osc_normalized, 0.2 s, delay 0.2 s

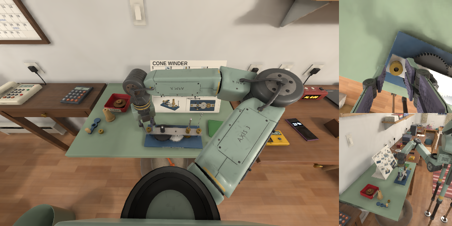R 540 110 88, 0 0 -100, 37 -93 0, 33. Base. Head 1 49. Camera 234 1 542, 66 1 -75, 1 -100 0

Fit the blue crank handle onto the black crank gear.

[0.050, 0.268, 0.052, 0.001, -0.002, -0.076, 0.40, 0.000, 0.000, 0.000, 0.000, 0.000]
